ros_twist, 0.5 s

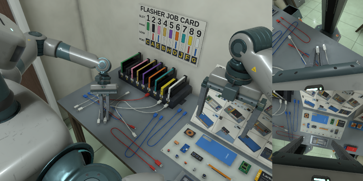R 490 -325 287, 0 0 -100, 0 -100 0, 128. L 431 169 20, -45 -38 -81, -65 76 0, 15. Base. Camera 12 -391 756, 59 50 -64, 64 -77 -1

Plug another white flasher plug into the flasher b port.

right_twist: {linear: {x: 0.000, y: 0.000, z: 0.000}, angular: {x: 0.00, y: 0.00, z: 0.00}}
right_gripper: {position: 0.128}
left_twist: {linear: {x: 0.064, y: -0.055, z: 0.040}, angular: {x: -0.03, y: 0.00, z: 0.61}}
left_gripper: {position: 0.000}
cmd_vel: {linear: {x: 0.000, y: 0.000}, angular: {z: 0.000}}
